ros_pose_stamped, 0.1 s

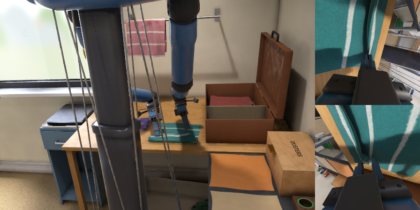R 406 -115 809, -39 -34 -86, 86 19 -47, 27. L 328 36 786, -58 -32 -75, -75 -16 64, 2. Base. Camera -895 -507 1516, 85 37 -38, 37 -93 -8
right_pose: {position: {x: 0.4058, y: -0.1154, z: 0.8086}, orientation: {x: -0.581, y: -0.768, z: 0.264, w: 0.053}}
right_gripper: {position: 0.0270}
left_pose: {position: {x: 0.3277, y: 0.0357, z: 0.7863}, orientation: {x: 0.747, y: -0.563, z: -0.141, w: 0.324}}
left_gripper: {position: 0.0023}
base: {forward: 0.0000, left: 0.0000, turn_left: 0.000}

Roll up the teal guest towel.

right_pose: {position: {x: 0.4168, y: -0.1168, z: 0.8038}, orientation: {x: -0.582, y: -0.768, z: 0.263, w: 0.049}}
right_gripper: {position: 0.0247}
left_pose: {position: {x: 0.3279, y: 0.0358, z: 0.7861}, orientation: {x: 0.747, y: -0.563, z: -0.141, w: 0.324}}
left_gripper: {position: 0.0049}
base: {forward: 0.0000, left: -0.0001, turn_left: 0.000}
